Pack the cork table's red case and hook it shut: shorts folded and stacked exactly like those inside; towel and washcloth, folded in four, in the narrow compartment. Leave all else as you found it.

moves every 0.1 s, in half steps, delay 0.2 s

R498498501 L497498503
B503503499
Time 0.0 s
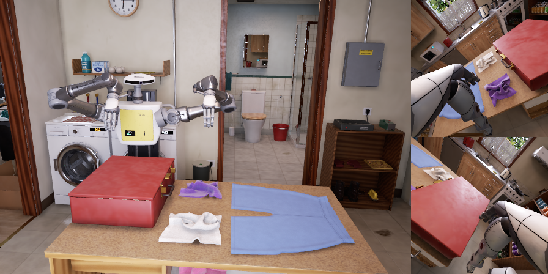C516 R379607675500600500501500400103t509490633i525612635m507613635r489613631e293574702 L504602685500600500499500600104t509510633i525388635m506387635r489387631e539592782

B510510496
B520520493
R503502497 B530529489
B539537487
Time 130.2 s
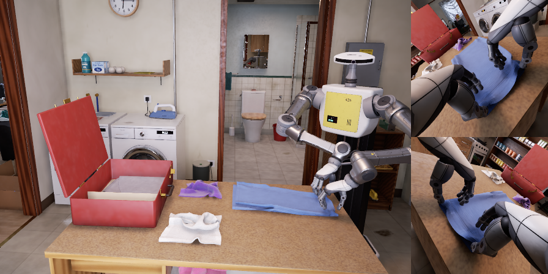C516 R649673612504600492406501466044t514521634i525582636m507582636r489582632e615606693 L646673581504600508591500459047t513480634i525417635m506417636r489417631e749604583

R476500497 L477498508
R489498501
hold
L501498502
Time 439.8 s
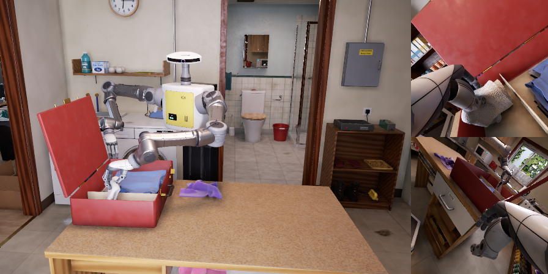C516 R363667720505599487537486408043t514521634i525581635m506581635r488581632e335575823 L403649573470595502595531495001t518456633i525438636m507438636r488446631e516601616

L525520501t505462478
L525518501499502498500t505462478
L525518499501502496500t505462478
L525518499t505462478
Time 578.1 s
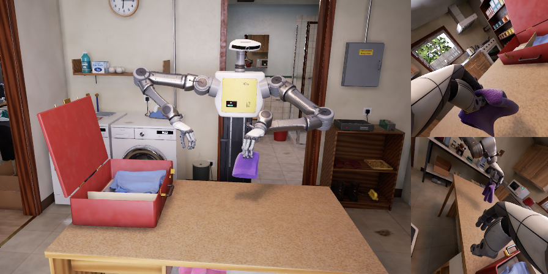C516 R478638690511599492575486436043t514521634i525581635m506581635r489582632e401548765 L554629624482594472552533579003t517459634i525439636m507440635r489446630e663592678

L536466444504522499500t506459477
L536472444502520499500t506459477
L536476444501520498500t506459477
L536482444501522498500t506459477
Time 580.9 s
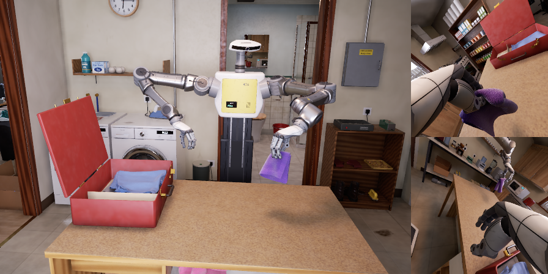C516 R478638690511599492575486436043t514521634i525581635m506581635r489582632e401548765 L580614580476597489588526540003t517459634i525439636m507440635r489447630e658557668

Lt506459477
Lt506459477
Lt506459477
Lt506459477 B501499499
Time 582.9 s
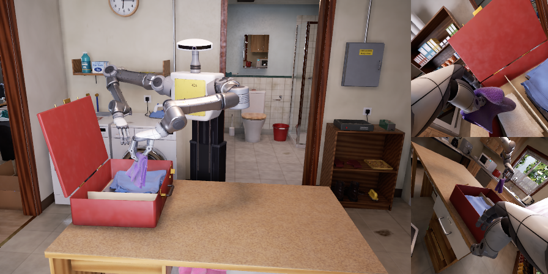C516 R377639712507599488541486410043t514521634i525581635m506581635r489582632e339547815 L422614569474597500597526498003t517459634i525439636m507440635r489447630e528557615

Lt506459477 B507490489
Lt506459477
Lt506459477
Lt506459477
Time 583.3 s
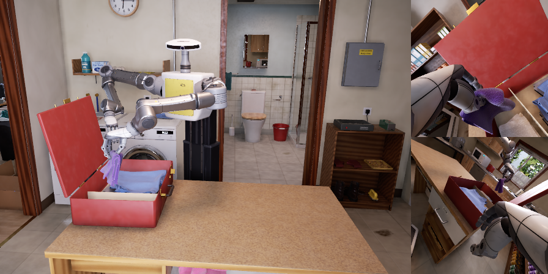C516 R366639718506599487536486408043t514521634i525581635m506581635r489582632e335548820 L403614573475597502596526493003t517459634i525439636m507440635r489447630e515557613

Lt506459477
Lt506459477
Lt506459477
Lt506459477
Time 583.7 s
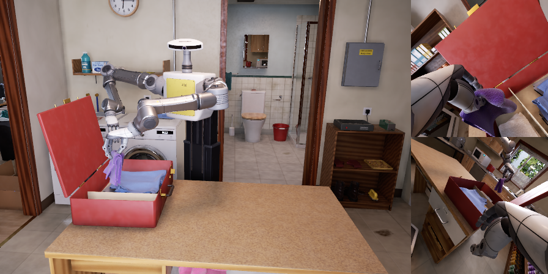C516 R367638718505599487536486408043t514521634i525581635m506581635r489582632e335548820 L404614573474597502596526493003t517459634i525439636m507440635r489447630e515557613

Lt506459477
Lt506459477
Lt506459477
Lt506459477
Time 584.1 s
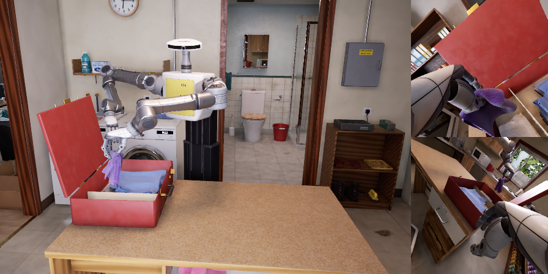C516 R367638718505599487536486408043t514521634i525581635m506581635r489582632e335548820 L404614573474597502596526493003t517459634i525439636m507440635r489447630e515557613

Lt506459477
Lt506459477
Lt506459477
Lt506459477
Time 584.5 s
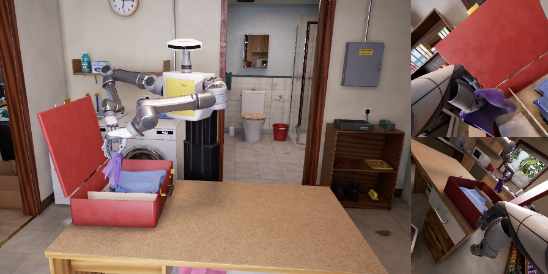C516 R367638718505599487536486408043t514521634i525581635m506581635r489582632e335548820 L404614573474597502596526493003t517459634i525439636m507440635r489447630e515557613

L499508502501500504500t506459477
L496522501501500511500t506459477
L491534502501500513500t506459477
L489536501500500515500t506459477
L489536501500500515500t506459477
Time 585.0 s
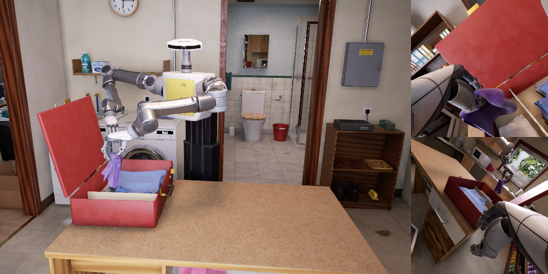C516 R367638718505599487536486408043t514521634i525581635m506581635r489582632e335548820 L402618573469595502595531494003t517458634i525438636m507440635r489447630e515562613

L492536500500500516500t506459477
L491534502500500516500t506459477
L491534502502500515500t506459477
L491534502502500515500t506459477
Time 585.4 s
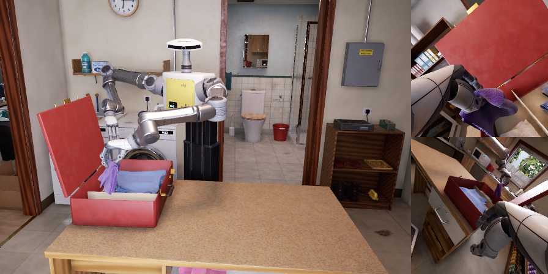C516 R367638718505599487536486408043t514521634i525581635m506581635r489582632e335548820 L400625572460592502592540494003t517458634i525438636m507440635r489447630e515570614

L491534502500500515500t506459477
L491530502500500515500t506459477e484548512
L493526502501500513500t506459477i495527487e481536509
L495524503499500510500t506459477e483536510
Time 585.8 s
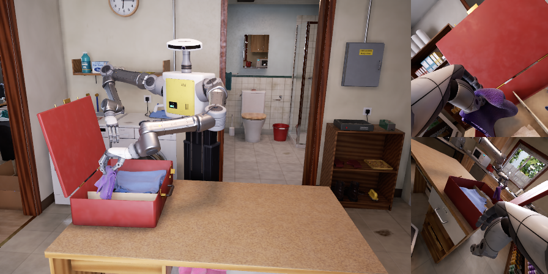C516 R367638718505599487536486408043t514521634i525581635m506581635r489582632e335548820 L397632572451587503587549495003t517458634i525438636m507440635r489447630e514581615

L497522503500500508500t506459477
L498522501500500508500t506459477m499514493
L496522501499500510500t506459477
L498524501499500510500t506459477
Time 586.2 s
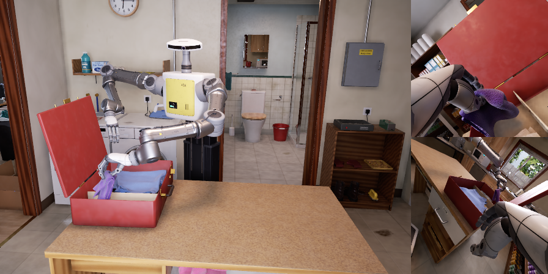C516 R367638718505599487536486408043t514521634i525581635m506581635r489582632e335548820 L395637573445583503583555495003t517458634i527439636m507440636r489447630e511589618

L497522503500502508500t506459477
L498520501500500508500t506459477
L497522503500500508500t506459477
L497522503500500508500t506459477
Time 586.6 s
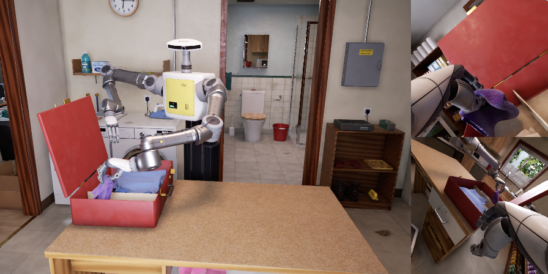C516 R367638718505599487536486408043t514521634i525581635m506581635r489582632e335548820 L393642572440580503580560495003t517458634i527439636m507440636r489446630e509596621

L495522503501500511500t506459477
L498522501501500511500t506459477
L498522501500500508500t506459477
L499514504498500506500t506459477
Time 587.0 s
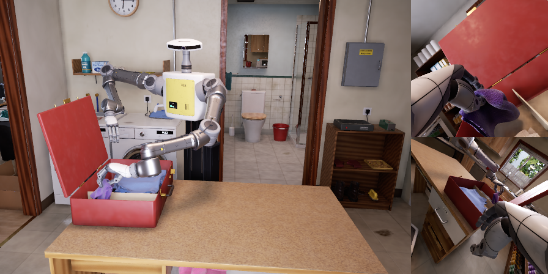C516 R367638718505599487536486408043t514521634i525581635m506581635r489582632e335548820 L392647572435576504576565496003t517458634i527438636m507440636r489446630e505602624

Lt506459477
Lt506459477
Lt506459477
Lt506459477
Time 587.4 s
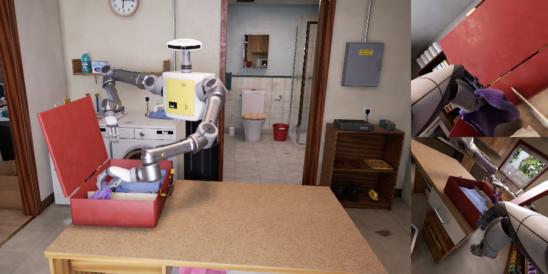C516 R367638718505599487536486408043t514521634i525581635m506581635r489582632e335548820 L392650573433574503574567496003t517458634i527438636m507439636r489446630e503604625

Lt506459477
Lt506459477
L501496502t506459477
Lt506459477
Lt506459477
L503496503t506459477
Lt506459477
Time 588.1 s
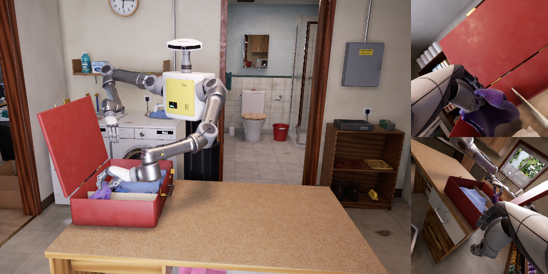C516 R367638718505599487536486408043t514521634i525581635m506581635r489582632e335548820 L391649573433574503574567496003t517458634i527438636m507439636r489446630e503604625

Lt506459477
Lt506459477
Lt506459477
Lt506459477
Lt506459477
L510498503501502498500t506459477
L516500500t506459477
L521502500501500496500t506459477
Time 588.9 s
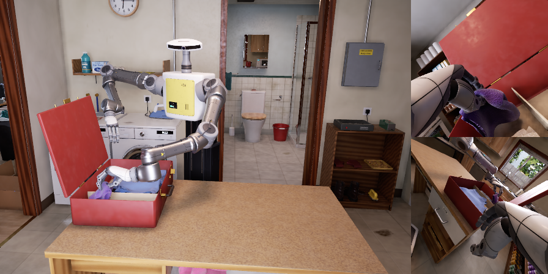C516 R367638718506599487536486408043t514521634i525581635m506581635r489582632e335548820 L392649573434575504575566495003t517458634i527438636m507439636r489446630e503604625

L521502500499500496500t506459477
L521502500499502496500t506459477
L520502501499502496500t506459477e506490493
L520504501499500496500t506459477e508490494
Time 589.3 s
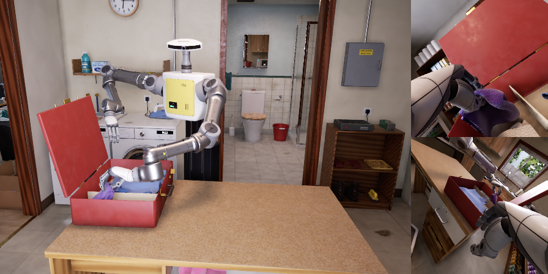C516 R367638718505599487536486408043t514521634i525581635m506581635r489582632e335548820 L395650572436577504577564495003t517458634i527438636m507440636r489446630e507603624

L518502501499500496500t506459477
L518504501499500496500t506459477
L518506501499502496500t506459477
L518506501499502496500t506459477
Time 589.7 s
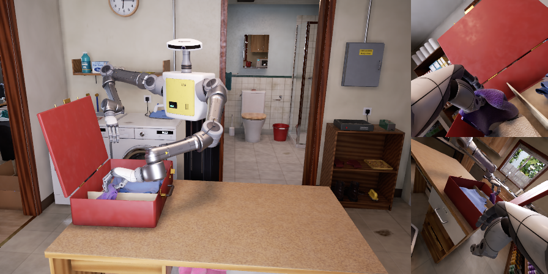C516 R367638718505599487536486408043t514521634i525581635m506581635r489582632e335548820 L398652572438579504579562495003t517458634i527439636m507440636r489446630e509602623

L516506500499500496500t506459477
L516506500499500496500t506459477
L518506501499500496500t506459477
L518506501500500494500t506459477
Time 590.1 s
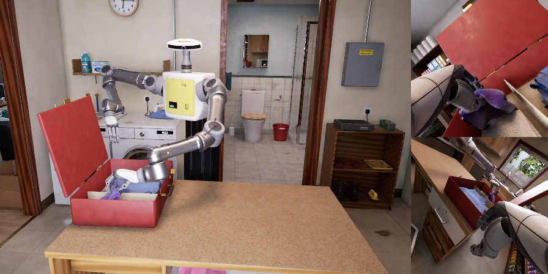C516 R367638718506599487536486408043t514521634i525581635m506581635r489582632e335548820 L402654572441581504581559495003t517458634i527439636m507440636r489446630e512602623

L518508501500500494500t506459477
L516508500500502494500t506459477
L516510500500502494500t506459477
L516508500500500494500t506459477
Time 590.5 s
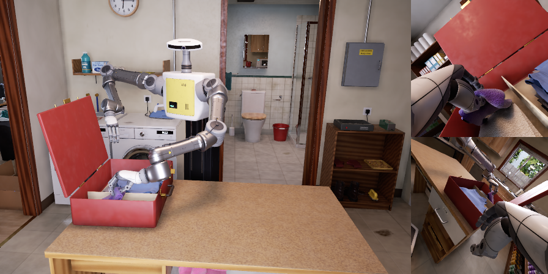C516 R367638718505599487536486408043t514521634i525581635m506581635r489582632e335548820 L405656572445583504583555495003t517458634i527439636m507440636r489446630e514601623

L516508502500500494500t506459477
L516508502500500494500t506459477
L516510500500500494500t506459477
L517510498498500493500t506459477
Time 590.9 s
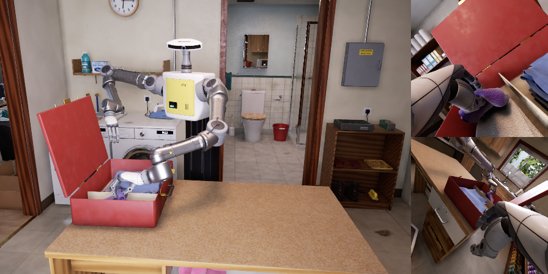C516 R367638718505599487536486408043t514521634i525581635m506581635r489582632e335548820 L408658572449586504586551495003t517458634i527439636m507440636r489446630e516600622

L516510500498500493500t506459477
L516508500500500494500t506459477
L516510502500502494500t506459477
L514510502498502491500t506459477
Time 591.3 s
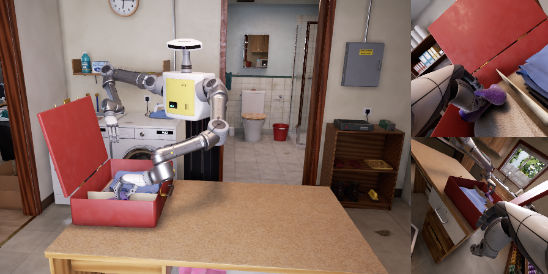C516 R367638718505599487536486408043t514521634i525581635m506581635r489582632e335548820 L411661572453588503588548495003t517458634i527439636m507440636r489446630e517600622

L514510502498500491500t506458477
L515508500500500492500t506458477
L516510500500500492500t506458477
L515508500498500491500t506458477
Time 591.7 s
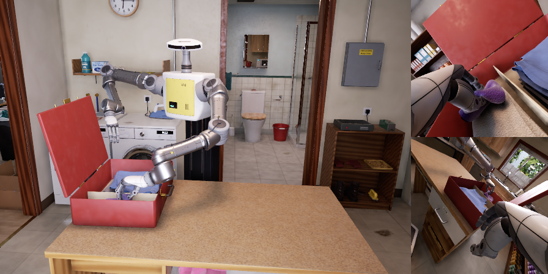C516 R367638718505599487536486408043t514521634i525581635m506581635r489582632e335548820 L414663572457590503590543495003t517459634i527439636m507440636r489446630e518599622

L513508499498500491500t506458477e493488494
L512508501498502491500t506458477e491488495
L512508501500502492500t506458477e490492497
L512508501500500492500t506458477e492494498
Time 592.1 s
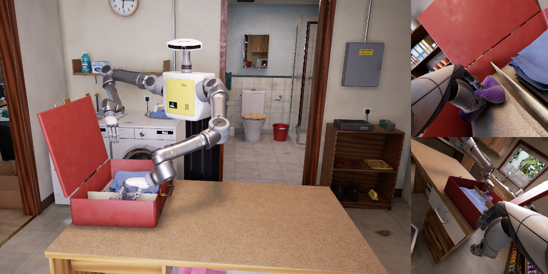C516 R367638718505599487536486408043t514521634i525581635m506581635r489582632e335548820 L417666571463593502593537494003t517459634i527439636m507440636r489446630e518596620

L514508502498500491500t506458477e495492496
L514508502498500491500t506458477
L514508502500500492500t506458477
L508506500500500494500t506458477
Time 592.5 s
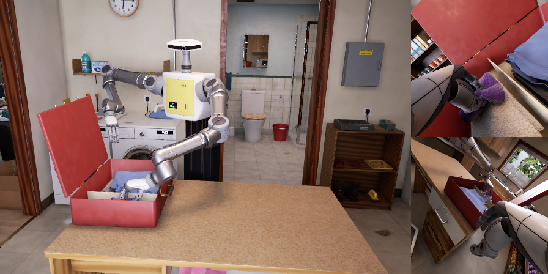C516 R367638718505599487536486408043t514521634i525581635m506581635r489582632e335548820 L419668571468595502595532494003t517459634i527440636m507440635r489446630e519595620

Lt506458476m499514493
Lt506458476
Lt506458476
L503496503t506458477
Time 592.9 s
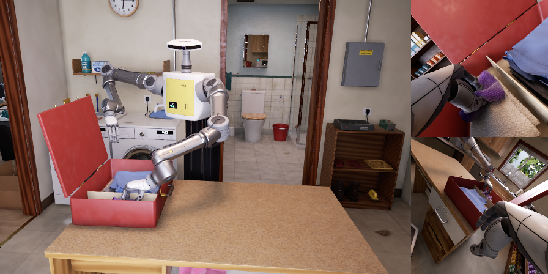C516 R367638718505599487536486408043t514521634i525581635m506581635r489582632e335548820 L420670571471596502595529494003t517459634i527440636m507440635r489446630e518594620

Lt506458477
Lt504466483i495520491m499511495r499500500
Lt502483494i497510496m499505498r499497501
Lt500501499i497498499m499498499r500491501
L503496503t500499500i496499500m499501499r500495501
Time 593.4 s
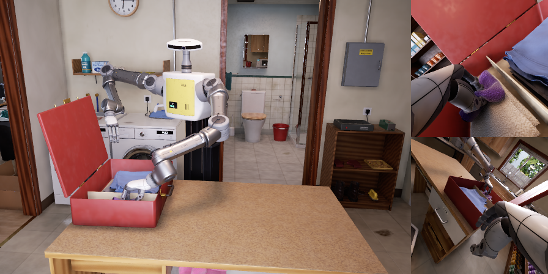C516 R367638718505599487536486408043t514521634i525581635m506581635r489582632e335548820 L420669571471596502595529494003t517460634i530441636m507439636r489445630e519594620

Lt500501500i497498499m500499499r500493501
L504494501i497500499r500497500
L502494501499500498500t500503499i497496499m500495499r500495500
Lt500500499i498499499m500498499r500499500
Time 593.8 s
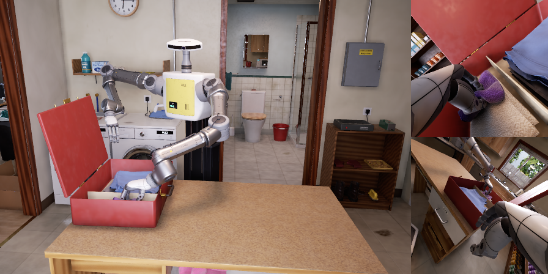C516 R367638718505599487536486408043t514521634i525581635m506581635r489582632e335548820 L421669571471596502596529494011t516464635i525436636m507437636r488437632e519594619

L501496502501500498500t500502499i499496500m500496500r500497500
L503496503501500498500t500503499r500497500
L504494501t499507499i501493500m500495500r500494500
L504494501499500498500t499503500i502498500m500498500r500497500
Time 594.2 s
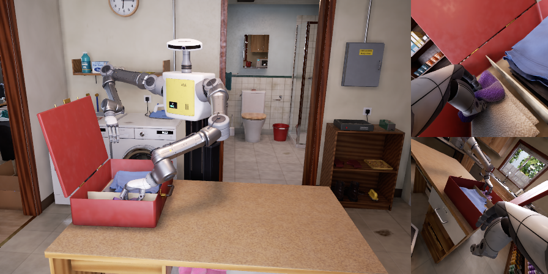C516 R367638718505599487536486408043t514521634i525581635m506581635r489582632e335548820 L421669571473596502596527494018t516466634i523432635m507432635r488433631e519593619

L504494501499500496500t499504500i502496500m500496500r500495500
Lt500502501m500496501r500496500
L504496501501500496500t499505500i500494500m500493500r500493500
L504494501t500502500i500498500m500498500r500498500
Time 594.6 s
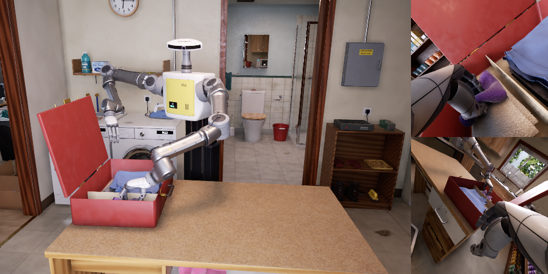C516 R367638718505599487536486408043t514521634i525581635m506581635r489582632e335548820 L421668571474597501596526494026t515471634i525428635m507429635r488429631e519591619

L504492501499500496500t499504500i500496500m500496500r500496500
Lt500502500i500499500m500499500r500498500
L501494502499500498500t499505500i500495500m500495500r500495500
L503496503501500496500t499507500i500493500m500493500r500493500
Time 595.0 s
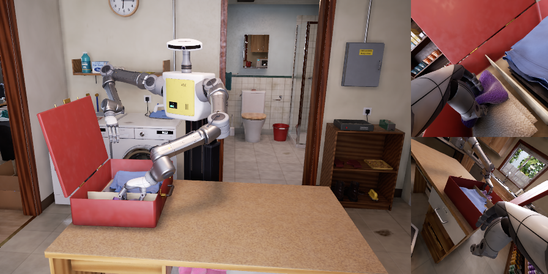C516 R367638718505599487536486408043t514521634i525581635m506581635r489582632e335548820 L421668571477597502597523494035t514475634i525423635m507423635r488423631e519590618

Lt498509500i500490500m500490500r500491500
Lt498510500i500490500m500490500r500490500
Lt499508500i500492500m500492500r500492500
hold
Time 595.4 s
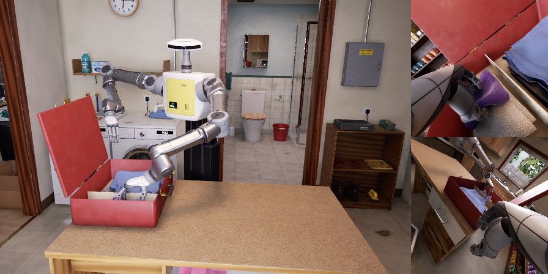C516 R367638718505599487536486408043t514521634i525581635m506581635r489582632e335548820 L422667571479598502598521494055t513484634i525413635m507413635r488413632e518589618

hold
L504488501498500499500
L506478502
L508474502
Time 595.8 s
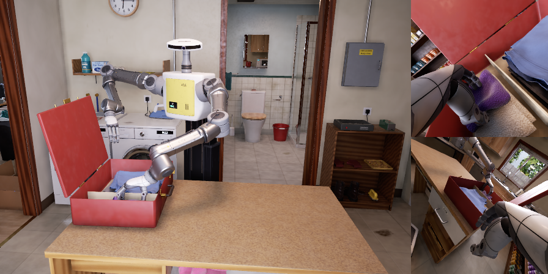C516 R367638718505599487536486408043t514521634i525581635m506581635r489582632e335548820 L422667571479598502598521494067t512491634i525407635m507407635r488407632e519588618

L508474502
L506472500499500498500
L504472501e500476494
L504470501e500474494
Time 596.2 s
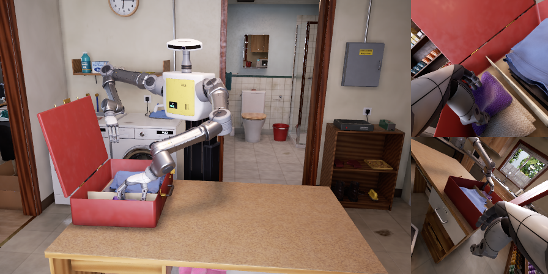C516 R367638718505599487536486408043t514521634i525581635m506581635r489582632e335548820 L423662571480598501598520494067t512491634i525407635m507407635r488407632e521585617

L504466501
L503462503501500498500
L503462503
L502460501
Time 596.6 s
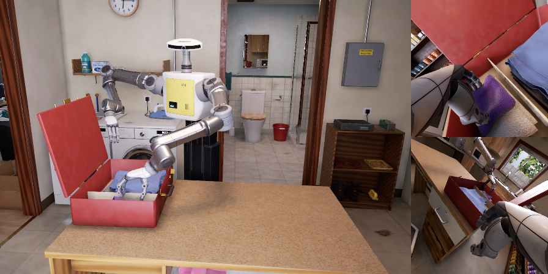C516 R367638718505599487536486408043t514521634i525581635m506581635r489582632e335548820 L423656571481598500598519494067t512491634i525407635m507407635r488407632e523579615

L501462502
L501458504
L500456506501500498500
L497450512
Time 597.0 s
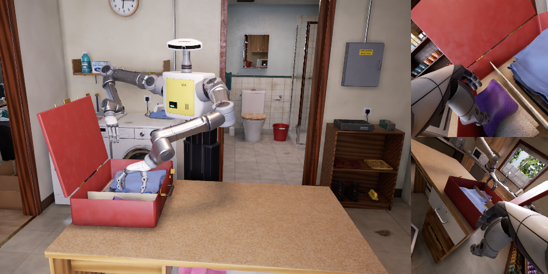C516 R367638718505599487536486408043t514521634i525581635m506581635r489582632e335548820 L423648571482598500598518494067t512491634i525407635m507407635r488407632e525574615

L493444517i500501500e498460493
L488438520499500498500e499454496
L487436523e499456496
L487434525501500498500e501458498
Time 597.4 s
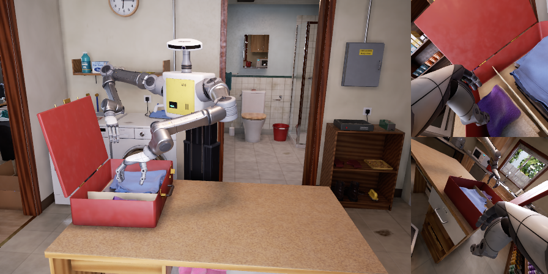C516 R367638718505599488536486408043t514521634i525581635m506581635r489582632e335548820 L422640573483598501598517494067t512491634i525407635m507407635r488407632e526568614

L487436523t500499500m500501500r500501500
L486432521501500498500
L487438525
L485436525501500498500
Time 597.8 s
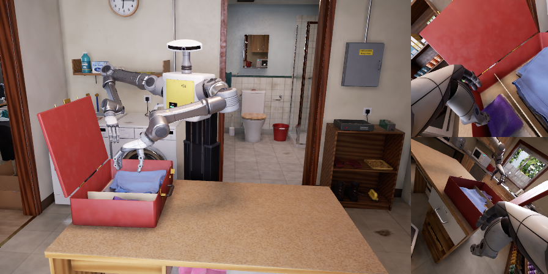C516 R367638718506599488536486408043t514521634i525581635m506581635r489582632e335548820 L419625578484599500599516494066t512491634i525408635m507408635r488407632e527557613

L485434525e491460502
L480436528501500498500
L477436529
L473438530501500498500
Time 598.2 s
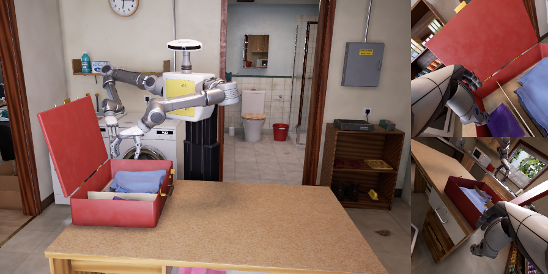C516 R367638718505599488536486408043t514521634i525581635m506581635r489582632e335548820 L416612582486599500599514494066t512490634i525408635m507408635r488408632e526548614

L472438527499500498500i500501500r500501500
L471438529499502498500t500499500m500501500
L471436529501502498500e472464505
L473436530501500498500
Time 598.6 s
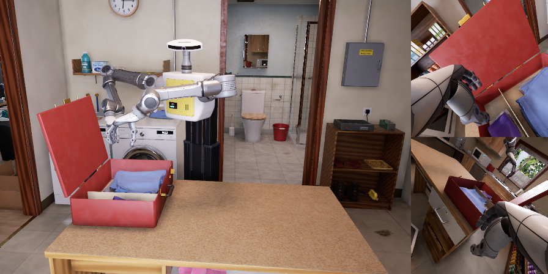C516 R367638718505599488536486408043t514521634i525581635m506581635r489582632e335548820 L410600588488599500599512494066t512490634i525409635m507408635r488408632e522542614

L474440528
L484464520501500498500
hold
hold
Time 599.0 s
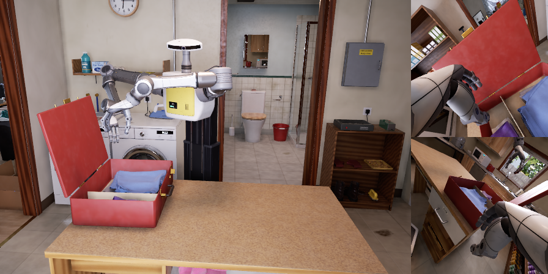C516 R367638718505599487536486408043t514521634i525581635m506581635r489582632e335548820 L404589593489599500599511494064t512490634i525409635m507409635r488409632e519536615

hold
hold
hold
L504498501
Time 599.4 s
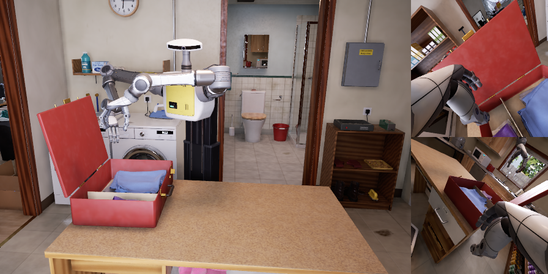C516 R367638718505599487536486408043t514521634i525581635m506581635r489582632e335548820 L403587594489599500599511494064t512490634i525409635m507409635r488409632e518535615

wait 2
L488478507
L471456515
L459444522
L458444524499500498500
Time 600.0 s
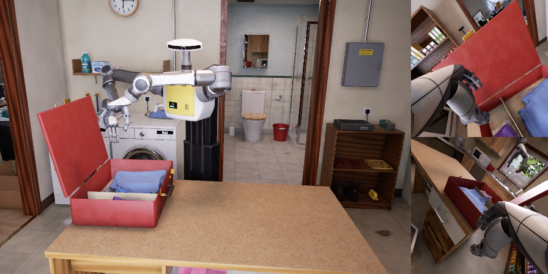C516 R367638718505599488536486408043t514521634i525581635m506581635r489582632e335548820 L402585595489599500599511494064t512490634i525409635m507409635r488409632e515534616

L461444522e451470511
L461444520
L462444518
L462446518500498500500
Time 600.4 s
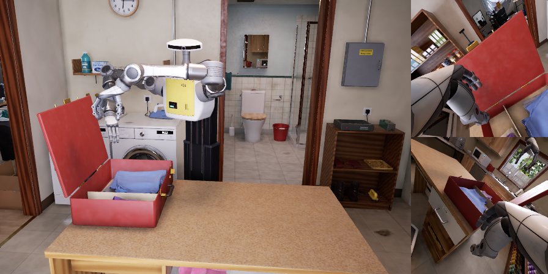C516 R367638718505599487536486408043t514521634i525581635m506581635r489582632e335548820 L394575598491600500599509494064t512490634i525409635m507409635r488409632e509529617

L461448520
L461452520
L464460519500500500500
L464468517e452484518
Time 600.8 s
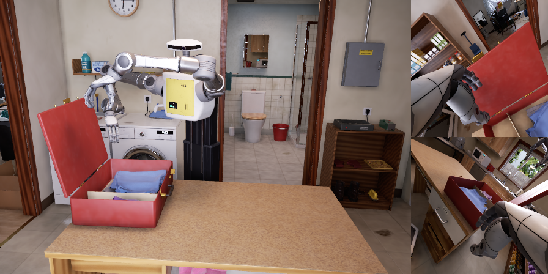C516 R367638718505599487536486408043t514521634i525581635m506581635r489582632e335548820 L384563603491600500599509495064t512490634i525409635m507409635r488409632e497524621

L464474517
L464476519
L466482520
L464480517
